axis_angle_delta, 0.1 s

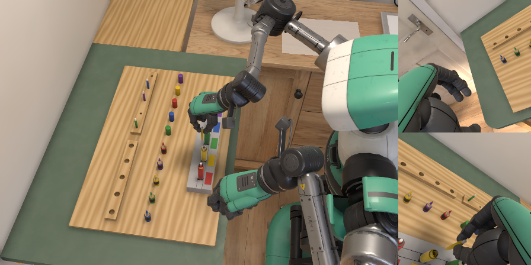R 494 -26 165, 4 -1 -100, 98 -17 4, 0, tips 15 36 124, 16 53 125, 7 45 66, -10 41 59, -22 41 54. L 381 249 279, 0 -1 -100, -99 -15 1, 42, tips 15 -18 124, 23 -75 125, 6 -75 125, -10 -40 66, -21 -39 59. Base. Camera 387 698 1121, 9 -59 -80, -99 -15 0

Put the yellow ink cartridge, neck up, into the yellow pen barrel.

right position: -0.7 1.0 -0.2; rotation: 0.50 0.84 0.22 0.3; gripper: 0.1; thumb: 0.1 0.7 -0.2; index: 0.1 -0.6 -0.2; middle: 0.0 -0.1 0.1; ring: 0.0 0.0 0.0; little: 0.1 -0.1 0.1
left position: 0.0 0.0 0.0; thumb: 0.0 0.1 0.0; index: 0.0 0.0 0.0; middle: 0.0 0.0 0.0; ring: 0.0 0.0 0.0; little: 0.0 0.0 0.0
base: 0.0 0.0 0.0
